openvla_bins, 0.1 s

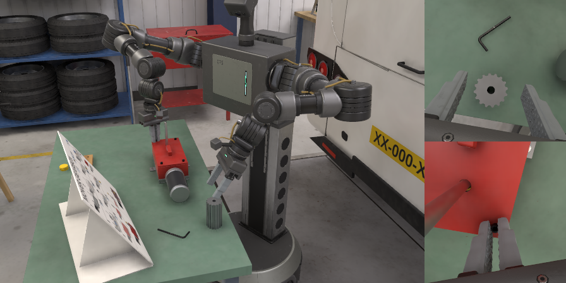R -227 -12 1609, 1 90 44, -79 28 -54, 9. L 6 137 1197, -51 82 27, -24 -43 87, 65. Base. Camera 1633, -1 -90 -45

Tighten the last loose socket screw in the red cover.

128 128 128 128 154 141 55 128 128 128 128 128 128 150 128 128 128
